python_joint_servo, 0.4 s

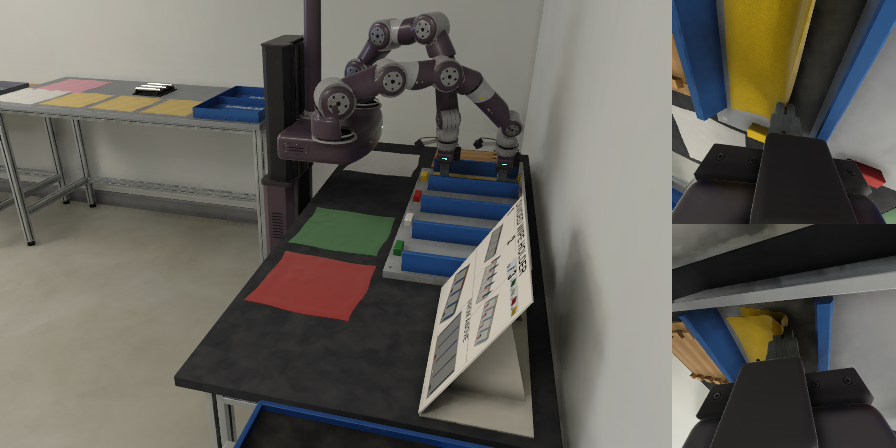R joints -25 70 5 57 23 43 9, 547 107 890, 0 30 -95, -1 -95 -30, 2. L joints -26 34 32 103 -42 25 66, 365 111 891, 1 31 -95, 0 -95 -31, 2. Torso joints 776. Base. Camera 461 -1686 1567, -23 87 -44, 97 26 0
right.servo_j([-0.441, 1.228, 0.085, 0.988, 0.406, 0.752, 0.163])
right.gripper.move(0.002)
left.servo_j([-0.454, 0.590, 0.565, 1.790, -0.734, 0.429, 1.154])
left.gripper.move(0.002)
torso.move(0.776)
base.move(0.000, 0.000, 0.000)

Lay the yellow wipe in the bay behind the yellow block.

right.servo_j([-0.435, 1.242, 0.093, 0.989, 0.378, 0.733, 0.171])
right.gripper.move(0.000)
left.servo_j([-0.463, 0.624, 0.569, 1.768, -0.716, 0.390, 1.151])
left.gripper.move(0.000)
